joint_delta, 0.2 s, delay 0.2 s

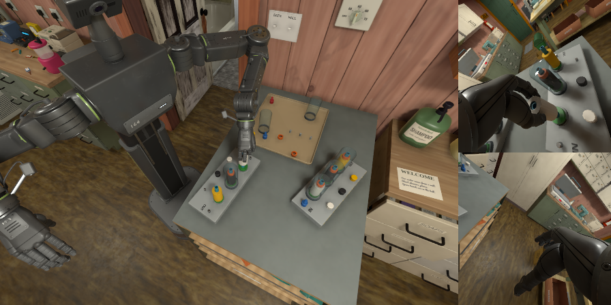R joints 109 113 -81 140 -92 79 -152, 323 -383 1174, 0 0 -100, 100 0 0, 81, tips 13 -10 103, 18 89 104, 3 90 105, -11 90 102, -24 88 86. L joints 82 68 -100 131 61 -44 22, 414 159 995, 2 2 -100, -64 77 0, 27, tips 12 -18 104, 20 -57 105, 5 -59 105, -8 -36 47, -18 -35 42. Torso joints 800. Base. Camera 697 -198 1651, -41 41 -81, 75 67 -4

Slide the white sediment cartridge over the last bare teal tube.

R500500501500501501500500t500500500 L477486464478440538524485t501484496i499507498m500508497r500500500l500500500 B500500500
